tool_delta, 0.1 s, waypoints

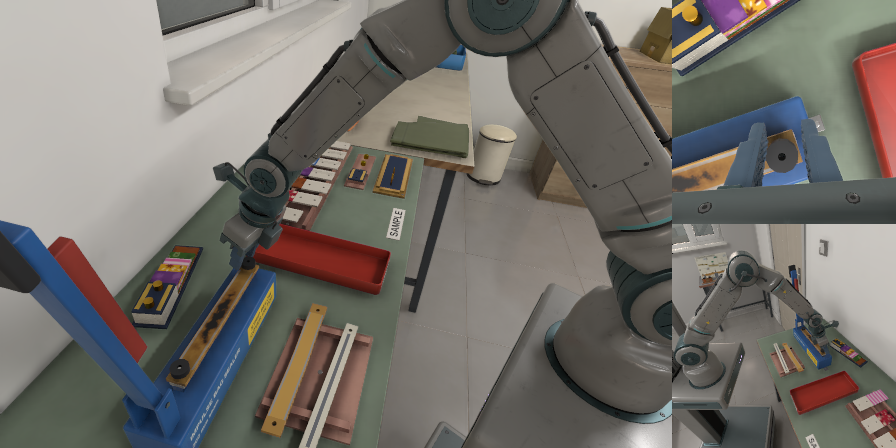R -137 494 550, -30 94 17, 48 0 88, 28. Base. Camera 609, 4 59 80, 100 -7 0

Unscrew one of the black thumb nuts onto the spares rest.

R484497493501501501499 B500500500
